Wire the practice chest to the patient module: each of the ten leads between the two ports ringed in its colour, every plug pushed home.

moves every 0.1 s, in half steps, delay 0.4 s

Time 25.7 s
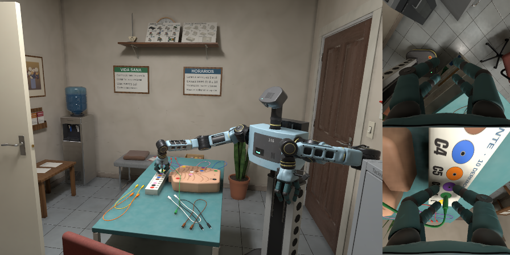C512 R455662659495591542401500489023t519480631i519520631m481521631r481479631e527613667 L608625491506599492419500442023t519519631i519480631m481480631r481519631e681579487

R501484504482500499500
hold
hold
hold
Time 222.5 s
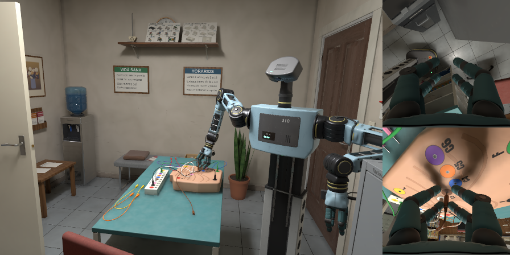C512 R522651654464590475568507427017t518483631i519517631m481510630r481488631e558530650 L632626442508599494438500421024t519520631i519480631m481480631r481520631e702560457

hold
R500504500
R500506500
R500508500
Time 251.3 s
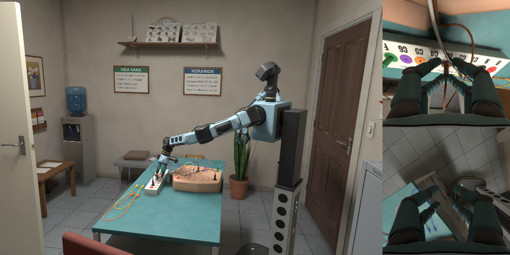C512 R612630745507600507579498439024t518480631i519520631m481520631r481480631e662521742 L454658633472596497506499400018t519517631i519484632m481492630r481507630e523580586

Lm500512496r500489496
Lm500515495r500486495
hold
L504524495m500515494
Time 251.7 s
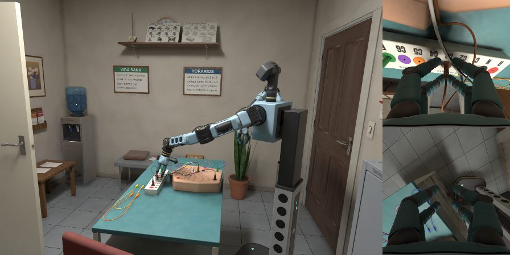C512 R612630745507600507579498439024t518480631i519520631m481520631r481480631e662521742 L454660633471596497506499400018t519517631i519484632m481493629r481507629e523581587

hold
hold
hold
L504528492
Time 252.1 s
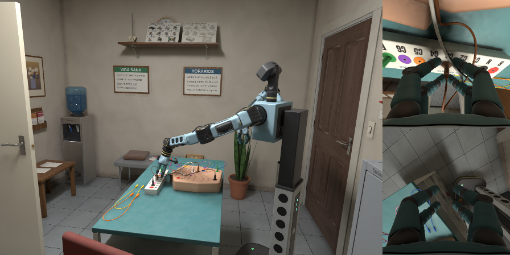C512 R613631745507600507579498439024t518480631i519520631m481520631r481480631e662521742 L454660633470595497506499400018t519517631i519484632m481494629r481507629e524581588

hold
L504530492
L504532492
L503532490
hold
hold
L504532492
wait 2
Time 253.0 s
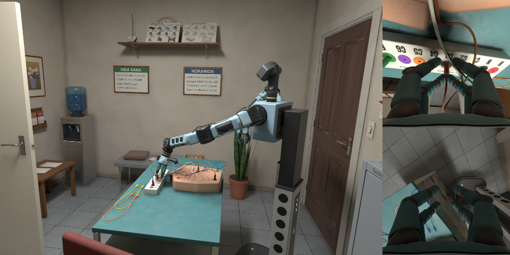C512 R613630745507600507579499439024t518480631i519520631m481520631r481480631e662521742 L454660633470595497506499400018t519517631i519484632m481495629r481507629e524581588

L504516495500500497500
L503502498502500499500
L502500499
hold
L506502498m500504497r500495497
Lm500502498r500495497
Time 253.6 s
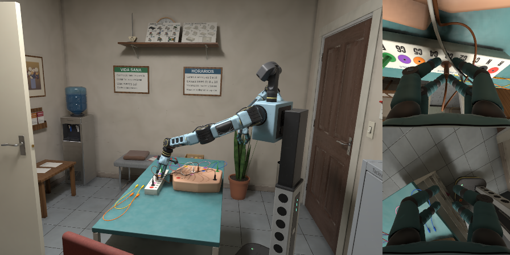C512 R613630745507600507579498439024t518480631i519520631m481520631r481480631e662521742 L454659633469595498506499400018t519517631i519484632m481494629r481507629e524581587

Lm500502498r500497498
Lt500503500i500497499m500484502r500516502
L504500499m500481503r500519503
L503498498t500502500m500479503r500521503
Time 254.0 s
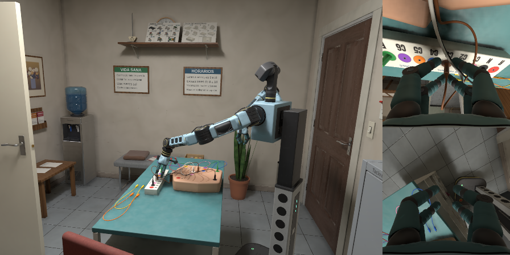C512 R612630745507599507579498439024t518480631i519520631m481520631r481480631e662521742 L453659633469595498506500400018t519517631i519484632m481496629r481505629e523580585

L500494497501500502500i500498500m500490501r500516501
L502492499m500499500
L508492497m500504499
L515492496t500498500i500502500m500503499r500504500
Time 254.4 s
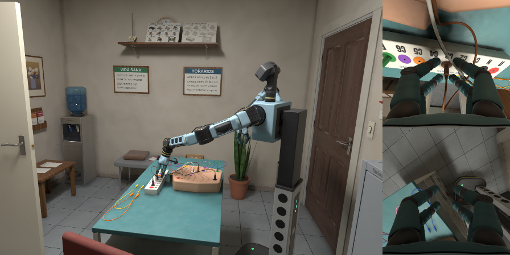C512 R612630745507599507579498439024t518480631i519520631m481520631r481480631e662521742 L453660633470595498506500400022t519520631i519481631m481483631r481516631e523581585

Lt500494498i500509497m500509497r500491498
L509498496t500489496i500516494m500515495r500481495
Lt500488495i500518493m500517494r500479494
Lt500494498i500509497m500509497r500489497
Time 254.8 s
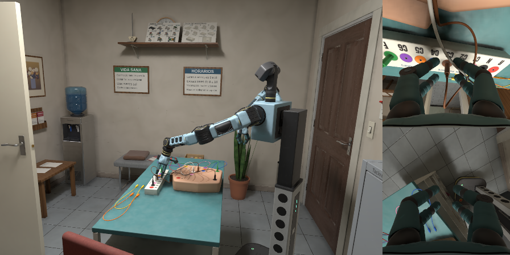C512 R612630745507599507579498439024t518480631i519520631m481520631r481480631e662521742 L454658633469595499506500400023t519520631i519480631m481478631r481525631e523580584

L503498500t500509503i500487504m500490503r500509503
Lt500511504m500487505r500513505
Lm500486505r500513505
Lt500501501i500497502m500512499r500488499
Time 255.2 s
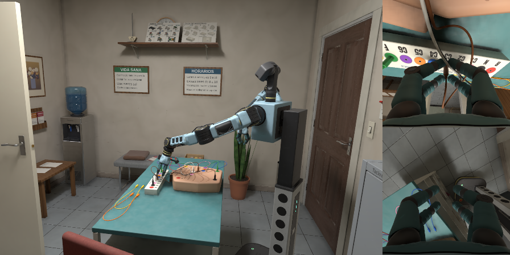C512 R612630745507599507579498439024t518480631i519520631m481520631r481480631e662521742 L455658633469595499506500400000t519509627i519495626m481491627r481509627e523580582

Lm500514497r500486497
Lm500516497r500485497
Li500501500m500509498r500492498
Lm500512496r500488496
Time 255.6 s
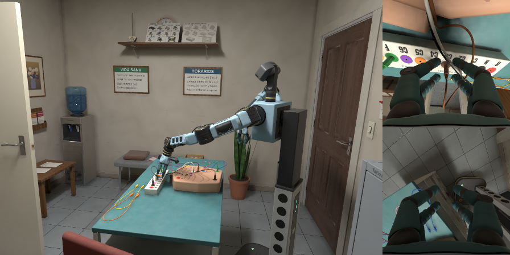C512 R612630745507599507579498439024t518480631i519520631m481520631r481480631e662521742 L455658633469595499506500400021t519519631i519482630m481479631r481520631e523580582

Lm500517493r500484493
Lm500518491r500482491
Lm500519490r500481490
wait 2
L499500498
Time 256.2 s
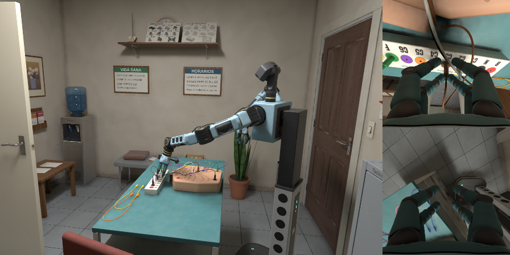C512 R612630745507599507579498439024t518480631i519520631m481520631r481480631e662521742 L455658633469595499506500400018t519517631i519483631m481492631r481509630e523580582

L497502500
L496506498
L498512497
L498518497
L499524496
L499528496
L499530496m500507497r500493497
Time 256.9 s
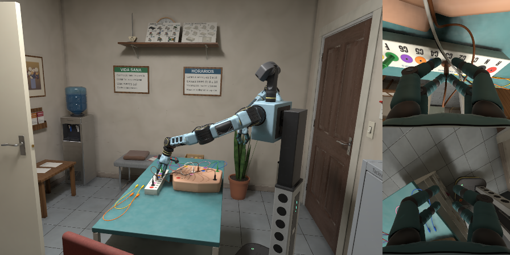C512 R612630745507599507579498439024t518480631i519520631m481520631r481480631e662521742 L455658633469595499506501400018t519517631i519483631m481492630r481508630e523580583

L499524496m500511495r500489495
Lm500516492r500484493
Lm500518491
Lr500483492
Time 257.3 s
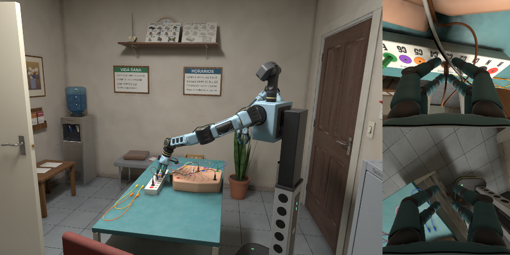C512 R613630745507600507579498439024t518480631i519520631m481520631r481480631e662521742 L454659633468595499506501400018t519517631i519483631m481492630r481508630e524581585

hold
hold
L499520496
L501522494
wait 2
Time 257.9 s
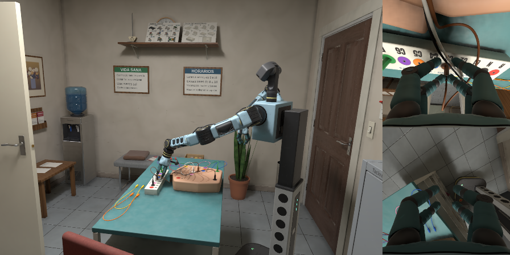C512 R613630745507600507579498439024t518480631i519520631m481520631r481480631e662521742 L454661633468595499506501400018t519517631i519483631m481492629r481509629e524581585

hold
Lt500503500i500497500m500486502r500513502
Lm500483502r500515502
Lm500481502r500517502
L499508496m500488501r500514502
L508486494m500499500
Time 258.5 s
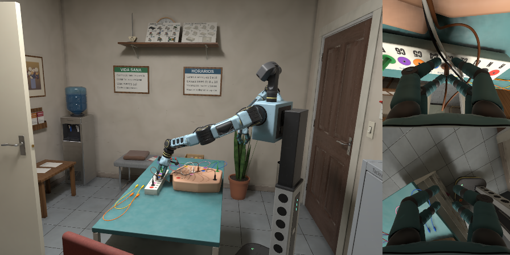C512 R613630745507600507579499439024t518480631i519520631m481520631r481480631e662521742 L454661633467595499506501400018t519517631i519483631m481492629r481509629e524582585

L515466494t500498500i500502500r500505502
L521436494496504498500t500492497i500512496m500514496r500490497
L522412493489510496500t500485495i500522491m500523492r500477492
L530392487474524489500t500490497i500516494m500516495r500482494
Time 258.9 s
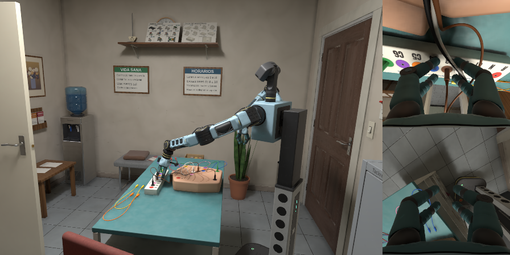C512 R612631745507600507579498439024t518480631i519520631m481520631r481480631e662521742 L454663633469595498506500400023t519520631i519481631m481475631r481520630e524582586

L541386475460536483500t500506502i500490503m500495503r500505502
L561408455448546477500r500513505
L578438434443550470500t500509503
L590468423445550466500i500493502e498474474
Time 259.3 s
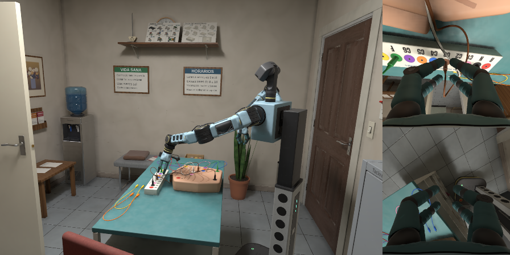C512 R612630745507599507579498439024t518480631i519520631m481520631r481480631e662521742 L457652632470595496502496400000t519510628i519494627m481490627r481510627e523578580

L589484421450546463500
L582494429458540464500
L573498438466532468500m500499500
L560500450475522476500
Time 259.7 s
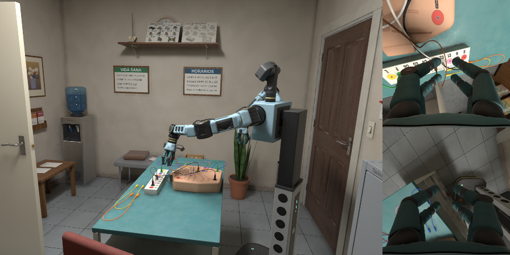C512 R612630745507599507579498439024t518480631i519520631m481520631r481480631e662521742 L468637624479594474472469409021t519519631i519482631m481482631r481518631e521571575

L549500461482514483500
L529500476490508490500
hold
hold
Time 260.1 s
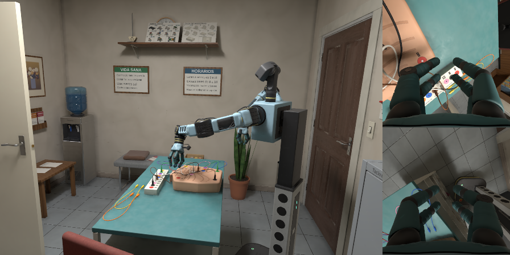C512 R612630745507599507579498439024t518480631i519520631m481520631r481480631e662521742 L482636611489589456445457428023t519519631i519481631m481481631r481519631e522568570

hold
L502498499
B500500499
B503495490
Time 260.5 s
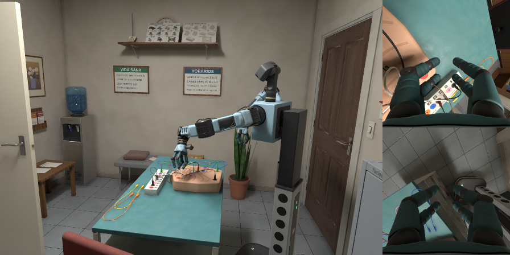C512 R612630745507599507579498439024t518480631i519520631m481520631r481480631e662521742 L487636607491587451439456434023t519519631i519481631m481480631r481519631e523568567

B509487473
B514478455
L506496511497500500500 B518472443
L506496511 B519470439
B518471442
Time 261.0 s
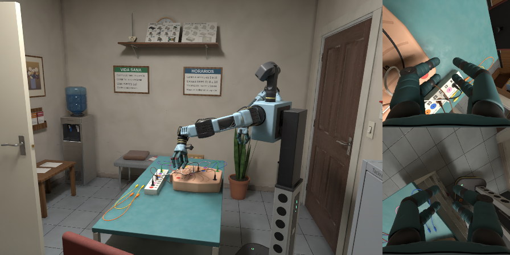C512 R613630745508599507578498438024t518480631i519520631m481520631r481480631e663521743 L487636609491587451438457434023t519519631i519481631m481480631r481519631e522568569

B514476452
B509485468
B504494485
B505496487
